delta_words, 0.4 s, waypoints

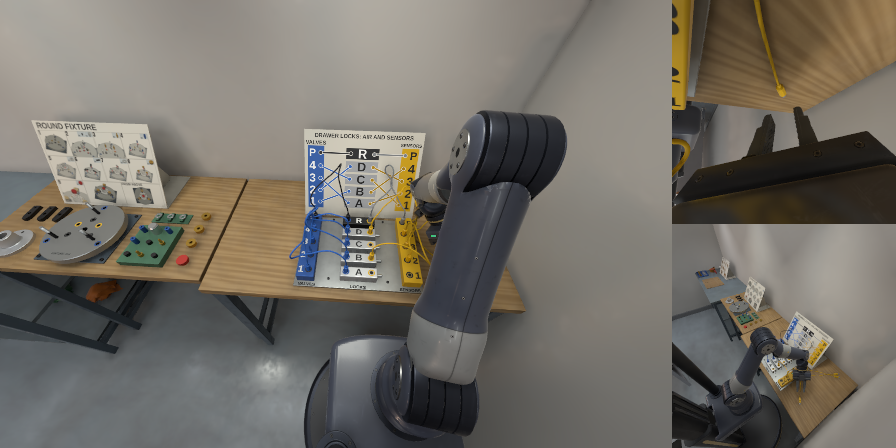R 356 582 359, 51 73 -46, 67 0 74, 30. Base. Camera 662, 0 78 63, 100 0 0

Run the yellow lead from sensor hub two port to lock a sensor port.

R down 6 ccw 1 tipright 1 B500500500
